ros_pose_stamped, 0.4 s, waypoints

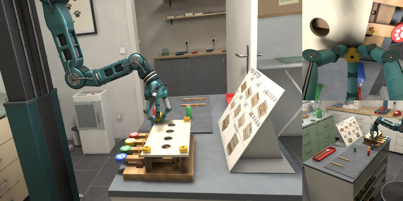R 443 -21 111, 0 1 -100, -92 38 1, 20, tips 0 -19 152, 16 9 152, -15 9 152. Base. Camera 612 -959 466, -19 94 -28, 98 17 -10
pose: {position: {x: 0.4429, y: -0.0208, z: 0.1115}, orientation: {x: -0.556, y: 0.831, z: 0.004, w: 0.001}}
gripper: {position: 0.0197}
thumb: {thumb_x: 0.0000, thumb_y: -0.0190, thumb_z: 0.1520}
index: {index_x: 0.0156, index_y: 0.0090, index_z: 0.1524}
middle: {middle_x: -0.0151, middle_y: 0.0087, middle_z: 0.1522}
base: {forward: 0.0000, left: 0.0000, turn_left: 0.000}

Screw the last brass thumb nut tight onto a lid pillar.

pose: {position: {x: 0.4434, y: -0.0206, z: 0.1123}, orientation: {x: -0.139, y: 0.990, z: 0.003, w: -0.001}}
gripper: {position: 0.0048}
thumb: {thumb_x: 0.0000, thumb_y: -0.0108, thumb_z: 0.1487}
index: {index_x: 0.0043, index_y: 0.0022, index_z: 0.1463}
middle: {middle_x: -0.0042, middle_y: 0.0028, middle_z: 0.1461}
